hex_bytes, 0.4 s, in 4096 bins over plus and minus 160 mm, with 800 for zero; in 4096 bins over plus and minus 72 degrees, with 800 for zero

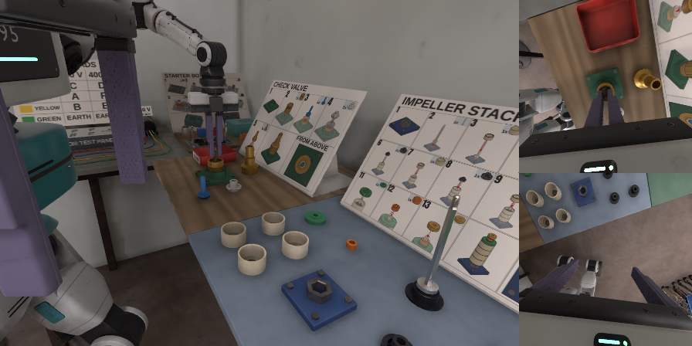R -119 104 181, 0 100 0, 3 0 -100, 128. L -123 248 759, 0 100 0, 93 0 36, 11. Base. Camera 330, 1 38 93, 100 -2 0

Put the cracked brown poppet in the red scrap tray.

80080080080080080000091D82C63F800800800FFF800800800
